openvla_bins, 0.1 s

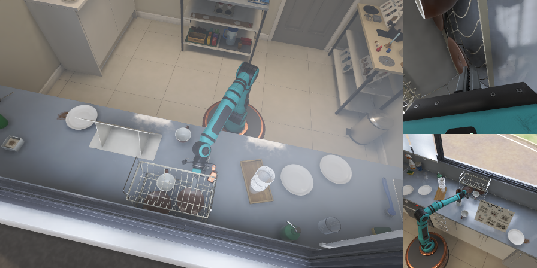R -44 304 1290, -20 98 3, 6 -2 100, 4. Base. Camera 1329, 6 -51 -86

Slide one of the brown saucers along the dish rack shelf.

128 128 128 128 128 128 0 128 128 128
